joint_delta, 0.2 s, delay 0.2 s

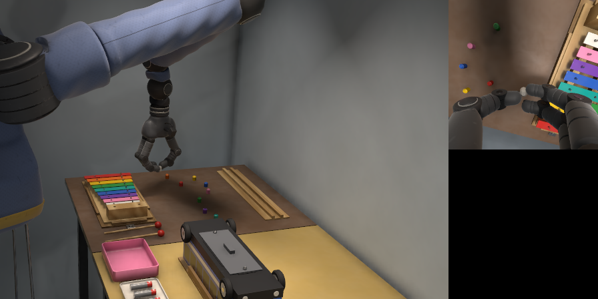R joints 109 13 -121 105 -60 11 14, 705 32 77, 1 0 -100, -97 25 -1, 3, tips 0 -15 158, 15 13 161, -15 8 159. Torso joints 650. Base. Camera -525 -1239 719, 74 60 -31, 65 -76 6

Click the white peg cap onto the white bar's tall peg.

R510548504654498444588497t500502499i500497498m500500500 B500500500
